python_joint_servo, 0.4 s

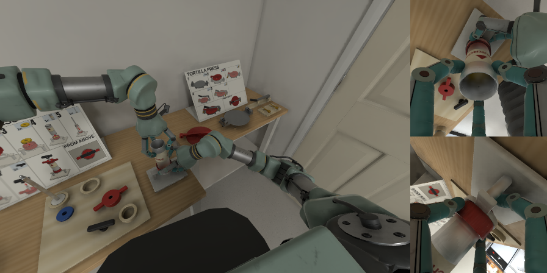R joints 40 33 -50 112 -139 68 33, 503 -11 52, 33 71 -62, -92 8 -39, 61, tips 0 -31 144, 31 18 147, -39 28 148. L joints 108 11 -107 90 -100 92 -57, 500 3 171, 0 -1 -100, -23 -97 1, 44, tips 0 30 145, 26 -15 145, -26 -15 145. Torso joints 344. Base. Camera 104 -30 575, 68 -25 -69, -35 -94 0
right.servo_j([0.691, 0.568, -0.873, 1.961, -2.431, 1.187, 0.583])
right.gripper.move(0.061)
right.move_thumb(0.000, -0.031, 0.144)
right.move_index(0.031, 0.018, 0.147)
right.move_middle(-0.039, 0.028, 0.148)
left.servo_j([1.877, 0.197, -1.864, 1.563, -1.744, 1.602, -0.989])
left.gripper.move(0.044)
left.move_thumb(0.000, 0.030, 0.145)
left.move_index(0.026, -0.015, 0.145)
left.move_middle(-0.026, -0.015, 0.145)
torso.move(0.344)
base.move(0.000, 0.000, 0.000)

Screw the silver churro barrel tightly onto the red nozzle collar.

right.servo_j([0.689, 0.571, -0.873, 1.969, -2.424, 1.187, 0.579])
right.gripper.move(0.046)
right.move_thumb(0.000, -0.013, 0.137)
right.move_middle(-0.025, 0.015, 0.146)
left.servo_j([1.880, 0.190, -1.888, 1.566, -1.732, 1.582, -1.344])
left.gripper.move(0.029)
left.move_thumb(0.000, 0.007, 0.136)
left.move_index(-0.003, 0.002, 0.130)
left.move_middle(0.003, 0.000, 0.129)
